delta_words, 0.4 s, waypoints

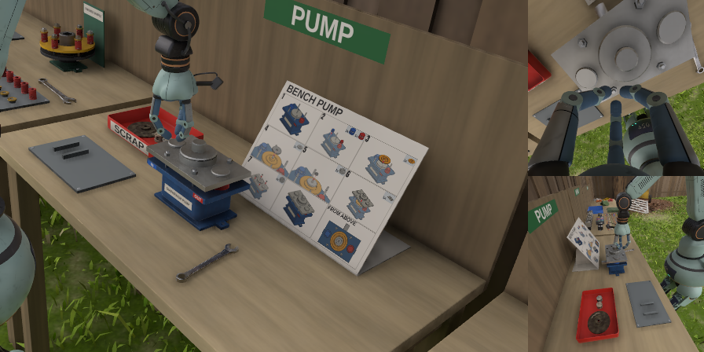R -129 574 1216, 5 100 0, -29 1 -96, 15, tips 0 -16 146, 13 7 146, -14 8 146. Base. Camera 758, 6 48 88, 99 -12 0

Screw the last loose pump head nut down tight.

R right 89 up 7 near 3 ccw 25 tipleft 4 open 1t500500500i500500500m500500500
